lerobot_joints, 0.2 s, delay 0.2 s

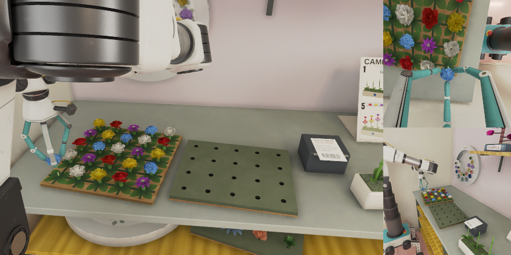R joints 71 14 -102 115 62 -82 -46, 404 117 82, 6 5 -100, -88 48 -3, 38, tips 0 -25 199, 22 13 199, -22 13 199. Torso joints 421. Base. Camera -250 -329 604, 85 7 -52, 9 -100 1
{"j1.pos": 71.3, "j2.pos": 13.7, "j3.pos": -101.7, "j4.pos": 115.4, "j5.pos": 61.5, "j6.pos": -82.0, "j7.pos": -45.8, "grip.pos": 22, "thumb_x.pos": 0.0, "thumb_y.pos": -25.3, "thumb_z.pos": 199.4, "index_x.pos": 21.8, "index_y.pos": 12.5, "index_z.pos": 199.3, "middle_x.pos": -22.0, "middle_y.pos": 12.7, "middle_z.pos": 199.0, "t1.pos": 420.7, "forward.pos": 0.0, "left.pos": 0.0, "turn_left.pos": 0.0}

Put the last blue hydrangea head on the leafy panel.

{"j1.pos": 69.2, "j2.pos": 13.5, "j3.pos": -103.6, "j4.pos": 113.3, "j5.pos": 58.6, "j6.pos": -80.1, "j7.pos": -46.3, "grip.pos": 20, "thumb_x.pos": 0.0, "thumb_y.pos": -24.1, "thumb_z.pos": 199.2, "index_x.pos": 19.9, "index_y.pos": 10.9, "index_z.pos": 198.4, "middle_x.pos": -20.8, "middle_y.pos": 12.4, "middle_z.pos": 199.1, "t1.pos": 420.8, "forward.pos": 0.0, "left.pos": 0.1, "turn_left.pos": 0.0}
